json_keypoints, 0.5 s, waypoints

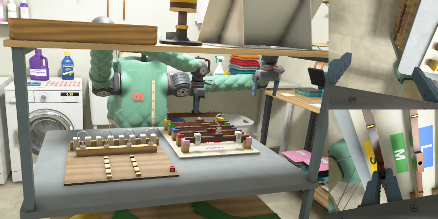R 472 204 113, 0 0 -100, 100 0 0, 11. L 516 565 208, 0 0 -100, 0 -100 0, 110. Base. Camera 1830 -345 500, -93 26 -26, 26 97 5
{"right": {"points": [472.0, 204.7, 233.0, 456.4, 204.2, 113.0, 487.8, 204.2, 113.0]}, "left": {"points": [515.7, 565.1, 327.8, 515.5, 500.1, 207.8, 515.5, 630.1, 207.8]}, "base": [0.0, 0.0, 0.000]}

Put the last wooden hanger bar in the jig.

{"right": {"points": [473.2, 202.0, 227.5, 463.1, 205.2, 107.6, 483.1, 205.4, 107.6]}, "left": {"points": [516.2, 564.7, 327.9, 516.0, 499.7, 207.9, 516.0, 629.7, 207.9]}, "base": [0.0, -0.1, -0.001]}
